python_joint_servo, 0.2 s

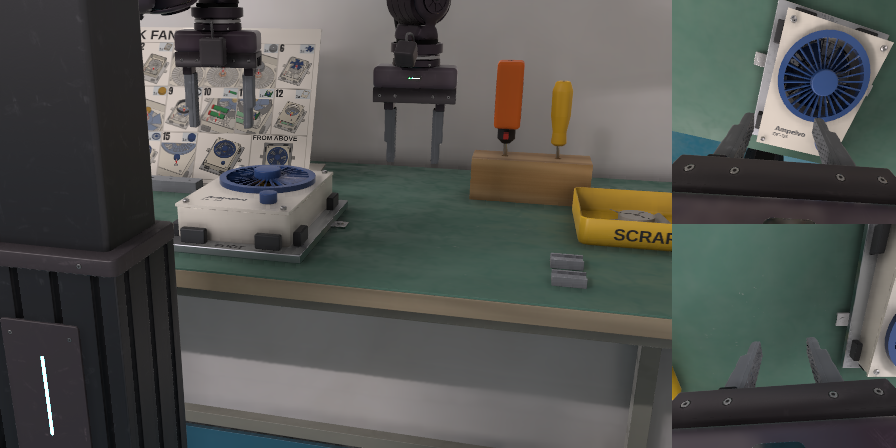R joints 58 65 -95 116 -64 -26 131, 325 -259 116, 0 0 -100, -7 100 0, 50. L joints -5 14 -53 119 16 -106 48, 279 8 161, 0 1 -100, 18 -98 -1, 66. Torso joints 890. Base. Camera -676 -403 337, 92 24 -31, 25 -97 0
right.servo_j([1.017, 1.140, -1.651, 2.029, -1.119, -0.454, 2.288])
right.gripper.move(0.050)
left.servo_j([-0.082, 0.242, -0.918, 2.075, 0.280, -1.848, 0.846])
left.gripper.move(0.066)
torso.move(0.890)
base.move(0.000, 0.000, 0.000)

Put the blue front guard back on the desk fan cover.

finish()
